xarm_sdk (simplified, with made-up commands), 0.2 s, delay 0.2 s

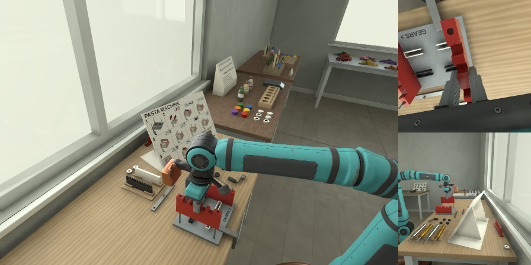R 547 100 138, 1 0 -100, 0 100 0, 16. Base. Camera 358 576 740, 34 -78 -53, -90 -43 6
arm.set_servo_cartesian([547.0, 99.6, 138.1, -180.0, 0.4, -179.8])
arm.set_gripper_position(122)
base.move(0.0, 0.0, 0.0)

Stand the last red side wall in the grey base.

arm.set_servo_cartesian([547.1, 100.1, 83.3, -179.9, 0.4, -179.8])
arm.set_gripper_position(0)
